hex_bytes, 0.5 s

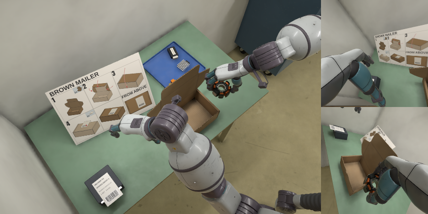R 253 1025 600, -1 100 0, -98 -1 20, 72, tips 22 11 154, 30 105 154, 6 102 154. L -86 924 349, 0 100 0, 97 0 -25, 119, tips 21 13 152, 30 -130 154, 6 -130 154. Base. Camera 1245, -1 90 45, 100 1 0

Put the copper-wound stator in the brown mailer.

A4BB0BB858107FC8AD83F800800800800800800800800800800800800800800800000800800800800800800800800800800800800
